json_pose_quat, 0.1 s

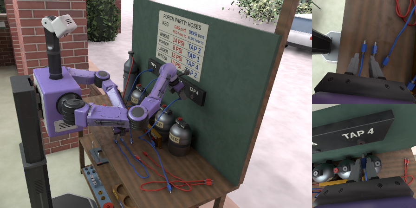R 682 -239 359, 57 0 -82, -1 -100 0, 18. L 362 -72 68, 3 42 -91, 100 -6 0, 31. Base. Camera -166 -1292 984, 48 75 -45, 86 -50 8
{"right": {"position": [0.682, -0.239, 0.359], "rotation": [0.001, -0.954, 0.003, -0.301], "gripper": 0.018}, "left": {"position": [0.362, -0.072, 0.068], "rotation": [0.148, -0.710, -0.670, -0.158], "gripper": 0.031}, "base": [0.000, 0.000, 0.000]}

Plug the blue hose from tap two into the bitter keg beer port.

{"right": {"rotation": [0.000, -0.954, 0.004, -0.300], "gripper": 0.000}, "left": {"rotation": [0.147, -0.710, -0.671, -0.158]}}
